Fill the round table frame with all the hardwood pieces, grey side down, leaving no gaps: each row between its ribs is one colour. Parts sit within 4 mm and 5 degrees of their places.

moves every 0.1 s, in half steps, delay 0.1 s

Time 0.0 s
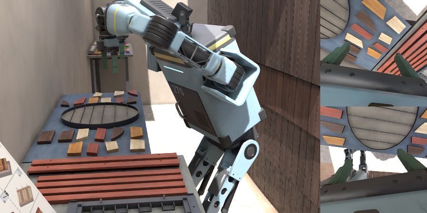C515 R444569722500600499455500589110e467531794 L445571644500600500545500411110e496530589

hold
L504502492500504500500
L509506482500508500500
L521514459500518500500
L534526435500528500500
L545540413500538500500
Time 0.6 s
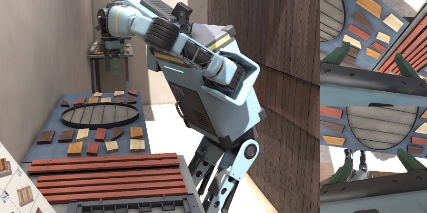C515 R444570722500600499455501589110e467531794 L448573638499600500536500407110e498532584

L553550398500546500500e555542398
L557556392500550500500e567544400
L559560392500550498500e573552406
L559560392500550498500e577556416
L559560390500550498500e588558421
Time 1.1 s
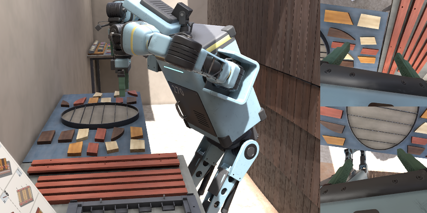C515 R444570722500600499455501589110e467531794 L463588611499600500493500400110e513543558

L557558392500550500500e594558431
L557560392498550500500e596558443
L557560390498550500500e603556453
L557560392500550500500e607550463
L555556398500546500500e601540477
